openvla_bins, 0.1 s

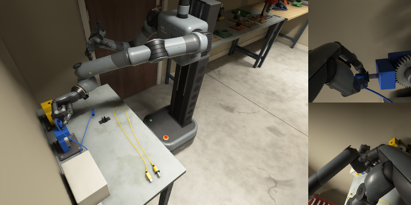R -287 -279 965, 68 55 -48, -73 52 -45, 96, tips 17 -13 122, 29 106 124, 6 107 125, -18 107 121. L -392 84 761, 10 93 -34, 91 6 41, 1, tips 17 -34 123, 25 -60 124, 6 -45 64, -14 -43 57. Base. Camera 769, 5 -72 -69

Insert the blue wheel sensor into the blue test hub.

128 128 128 128 128 128 255 128 128 128 128 128 128 128 128 128 128 128 128 128 129 129 128 128 128 0 128 128 128 128 128 128 128 128 128 128 128 128 128 128 128
